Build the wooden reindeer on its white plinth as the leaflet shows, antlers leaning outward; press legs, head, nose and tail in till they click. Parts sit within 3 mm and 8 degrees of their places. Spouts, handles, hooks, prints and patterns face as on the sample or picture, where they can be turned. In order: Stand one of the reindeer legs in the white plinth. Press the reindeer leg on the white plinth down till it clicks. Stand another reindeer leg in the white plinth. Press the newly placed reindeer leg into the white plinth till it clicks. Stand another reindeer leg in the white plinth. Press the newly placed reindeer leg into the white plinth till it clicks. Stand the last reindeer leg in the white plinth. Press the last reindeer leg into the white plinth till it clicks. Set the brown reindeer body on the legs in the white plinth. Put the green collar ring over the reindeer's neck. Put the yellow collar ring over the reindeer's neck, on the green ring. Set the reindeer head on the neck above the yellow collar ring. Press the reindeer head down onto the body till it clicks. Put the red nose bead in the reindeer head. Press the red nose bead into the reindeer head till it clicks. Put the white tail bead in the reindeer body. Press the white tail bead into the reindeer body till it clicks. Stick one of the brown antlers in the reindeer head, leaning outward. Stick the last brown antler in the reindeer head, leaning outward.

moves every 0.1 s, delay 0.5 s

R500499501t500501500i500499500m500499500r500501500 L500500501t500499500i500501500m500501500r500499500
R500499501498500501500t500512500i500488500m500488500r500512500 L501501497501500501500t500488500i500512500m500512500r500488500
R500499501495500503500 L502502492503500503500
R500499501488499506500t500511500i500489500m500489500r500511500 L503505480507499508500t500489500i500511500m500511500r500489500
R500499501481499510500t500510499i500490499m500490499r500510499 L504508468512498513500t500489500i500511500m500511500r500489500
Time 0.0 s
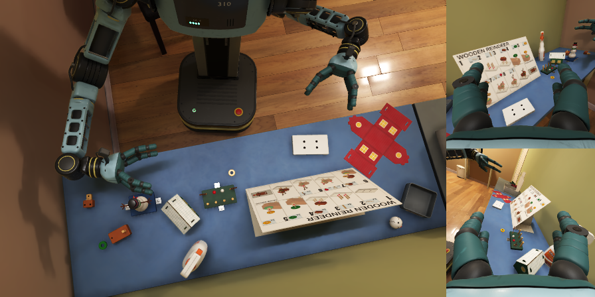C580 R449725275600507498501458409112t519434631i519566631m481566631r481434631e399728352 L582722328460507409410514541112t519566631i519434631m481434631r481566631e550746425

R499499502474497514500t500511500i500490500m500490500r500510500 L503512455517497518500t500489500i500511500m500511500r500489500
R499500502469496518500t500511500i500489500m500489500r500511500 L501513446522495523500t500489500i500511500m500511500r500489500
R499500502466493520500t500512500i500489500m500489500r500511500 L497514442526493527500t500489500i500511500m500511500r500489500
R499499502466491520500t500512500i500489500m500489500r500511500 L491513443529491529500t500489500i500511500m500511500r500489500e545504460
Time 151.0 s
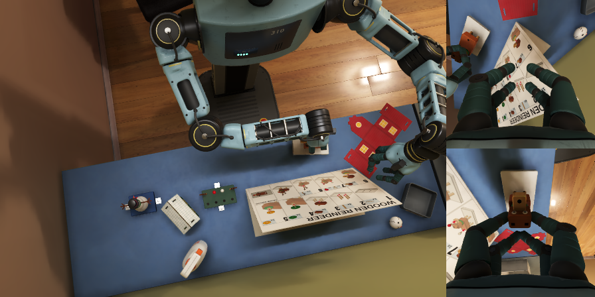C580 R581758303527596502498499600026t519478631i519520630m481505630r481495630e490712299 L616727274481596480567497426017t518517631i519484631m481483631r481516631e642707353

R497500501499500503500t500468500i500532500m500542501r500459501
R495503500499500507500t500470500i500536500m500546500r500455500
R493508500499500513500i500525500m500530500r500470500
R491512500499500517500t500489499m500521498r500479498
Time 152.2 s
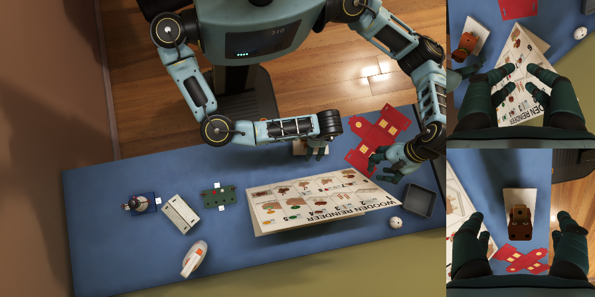C580 R577764303503600500499500600112t518434631i519566631m481565631r481435631e499709302 L616727274481596480567497426017t518517631i519484631m481483631r481516631e642707353

R499511500
R499509500
R498509501
R498511500
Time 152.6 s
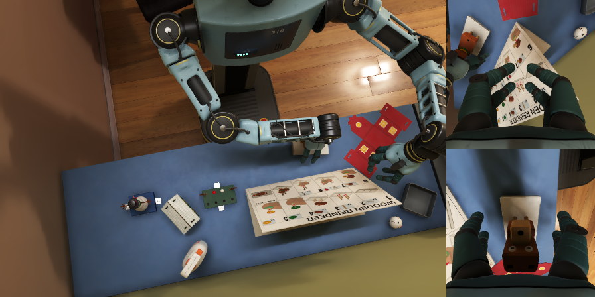C580 R577774303500600500499500600112t518434631i519566631m481566631r481434631e500712304 L616727274481596480567497426017t518517631i519484631m481483631r481516631e642707353

R498511500
R498509500
R498506500
R498504500
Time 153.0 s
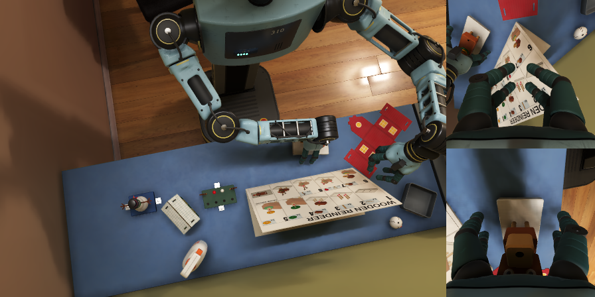C580 R577777303500600500498500600112t518434631i519566631m481566631r481434631e501713305 L616727274481596480567497426017t518517631i519484631m481483631r481516631e642707353

R499501500
R499500500
R499499500
hold
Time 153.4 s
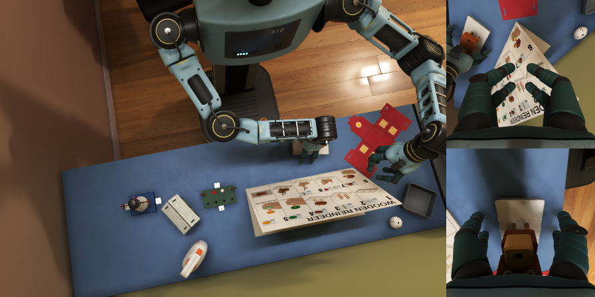C580 R577779303500600500498500600112t518434631i519566631m481566631r481434631e501714305 L616727274481596480567497426017t518517631i519484631m481483631r481516631e642707352

hold
hold
R499498501
R499495501
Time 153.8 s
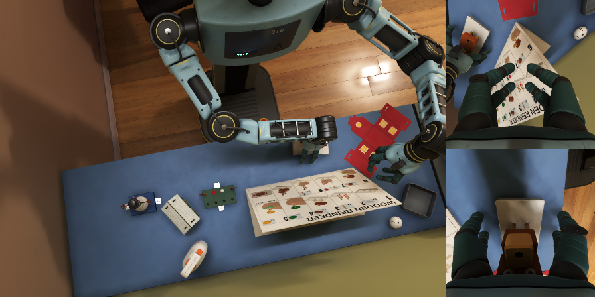C580 R577779303500600500498500600112t518434631i519566631m481566631r481434631e501714305 L616727274481596480567497426017t518517631i519484631m481483631r481516631e642707352

R499488500
R498481500
R498473501
R499467501
R499463501
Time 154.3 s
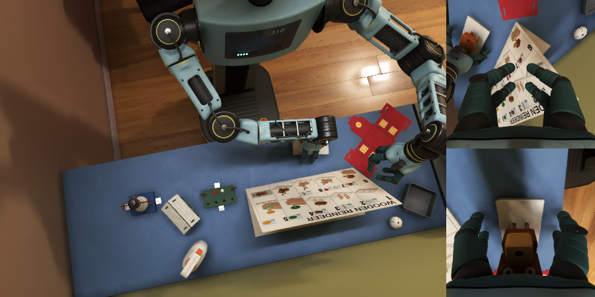C580 R577778303500600500498500600112t518434631i519566631m481566631r481434631e501714305 L616727274481596480567497426017t518517631i519484631m481483631r481516631e642707353

R499461501
R499461501
R499462501
R499465501
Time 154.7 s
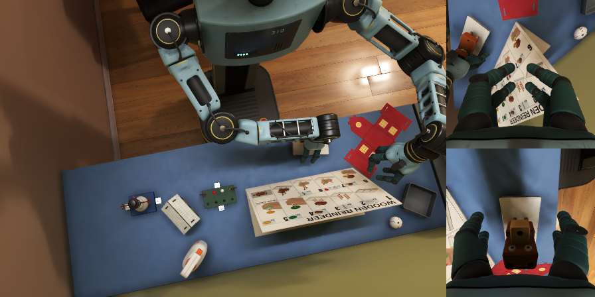C580 R577772303500600500498500600112t518434631i519566631m481566631r481434631e500712304 L616727274481596480567497426017t518517631i519484631m481483631r481516631e642707353

R499469501
R499476501
R499483500
R499491500
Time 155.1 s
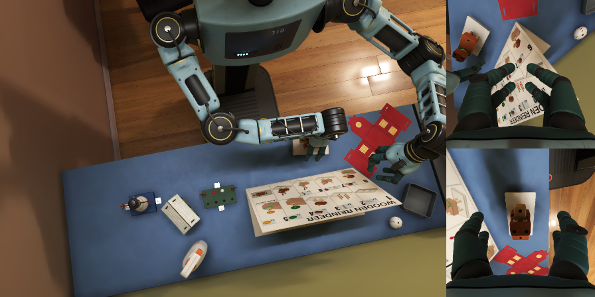C580 R577757303501600500499500600112t518434631i519566631m481566631r481434631e500706301 L616727274481596480567497426017t518517631i519484631m481483631r481516631e642707353

hold
hold
hold
hold
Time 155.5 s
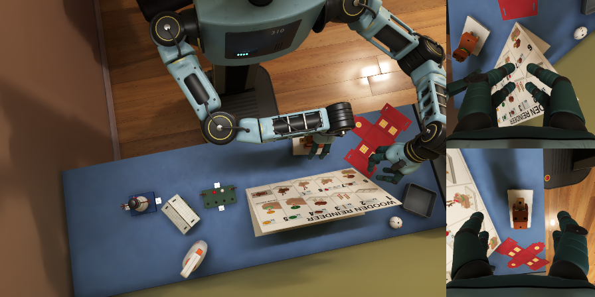C580 R577748303500600500498500600112t518434631i519566631m481566631r481434631e500702301 L616727274481596480567497426017t518517631i519484631m481483631r481516631e642707353

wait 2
R493499499499501500500t500512500i500488500m500488500r500512500e493496496
R486499496499503499500e485498492
R473500490499505498500t500511500m500489500r500511500e473503487
R462501485499508497500t500511499i500491499m500490499r500510499
R450501480498510496500t500511500i500490500m500489500r500511500
R443501477498511496500t500511500i500490500m500489500r500511500
